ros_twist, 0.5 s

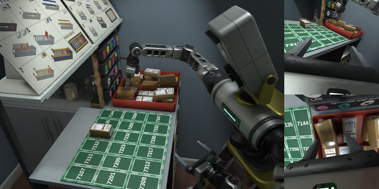R 390 -563 128, 27 -8 -96, -30 -96 -1, 74. L 243 -37 78, 33 -94 0, -94 -33 0, 110. Base. Camera 546 568 783, -17 -82 -54, -97 23 -5

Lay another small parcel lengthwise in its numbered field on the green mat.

right_twist: {linear: {x: -0.092, y: -0.210, z: 0.029}, angular: {x: -0.01, y: -0.03, z: 0.12}}
right_gripper: {position: 0.074}
left_twist: {linear: {x: 0.000, y: 0.000, z: 0.000}, angular: {x: 0.00, y: 0.00, z: 0.00}}
left_gripper: {position: 0.110}
cmd_vel: {linear: {x: 0.000, y: 0.000}, angular: {z: 0.000}}
